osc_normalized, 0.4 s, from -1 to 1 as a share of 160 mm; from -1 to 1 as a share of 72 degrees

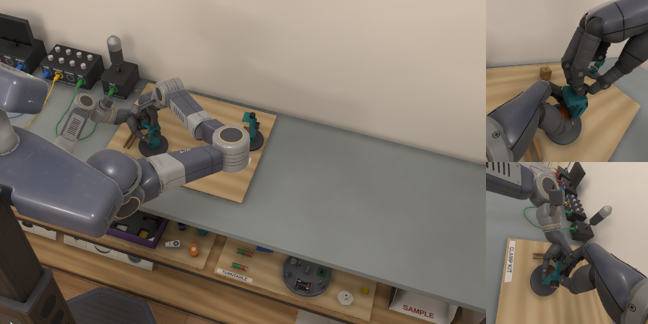R 535 -65 962, -1 0 -100, 56 83 0, 10, tips 16 35 124, 24 58 125, 7 62 126, -10 42 56, -22 42 51. L 539 -58 881, -26 -75 -61, -95 32 0, 28, tips 15 -26 124, 24 -68 125, 6 -70 125, -10 -43 56, -22 -42 50. Base. Camera -529 -680 2255, 60 17 -78, 31 -95 3

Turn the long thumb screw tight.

[-0.001, 0.001, 0.000, -0.006, -0.003, -0.427, 1.00, 0.000, 0.000, 0.000, 0.000, 0.000, 0.000, 0.000, 0.000, 0.000, -0.006, 0.002, -0.002, 0.000, 0.000, 0.000, 0.000, 0.000, 0.000, 0.000, 0.000, 0.000, 0.74, 0.000, 0.000, 0.000, 0.000, 0.000, 0.000, 0.000, 0.000, 0.000, 0.000, 0.000, 0.000, 0.000, 0.000, 0.000, 0.000, 0.000, 0.000]
